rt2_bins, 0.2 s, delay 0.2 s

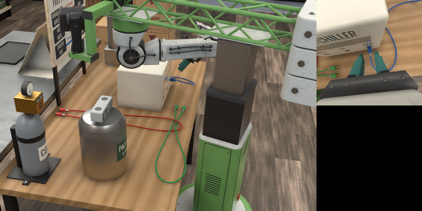R 301 -480 134, 55 14 -82, 25 -97 0, 32. Base. Camera -383 1261 1016, 36 -78 -52, -90 -44 3

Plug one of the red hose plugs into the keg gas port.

0 128 128 130 128 128 128 168 128 128 128
